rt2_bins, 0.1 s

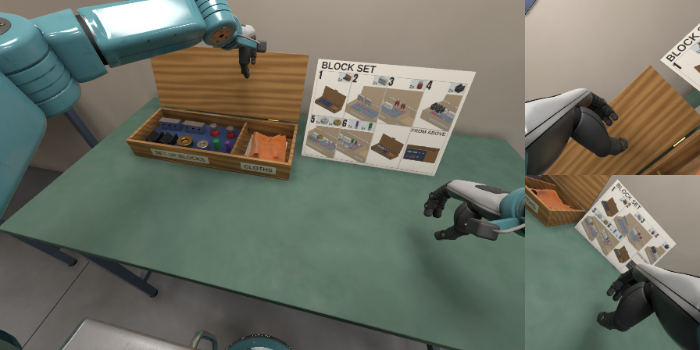R 418 -276 129, 0 0 -100, 100 0 0, 34, tips 15 22 124, 21 71 125, 4 72 125. L 736 181 269, 37 0 -93, -93 0 -37, 36, tips 15 -21 124, 21 -72 125, 4 -72 125. Base. Head 12 48. Camera 149 17 490, 66 14 -74, 21 -98 0

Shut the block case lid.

0 128 128 128 128 128 128 163 128 128 128 128 128 128 128 128 128 134 135 134 128 124 128 160 128 128 128 128 128 128 128 128 128 128 128 128 128 128
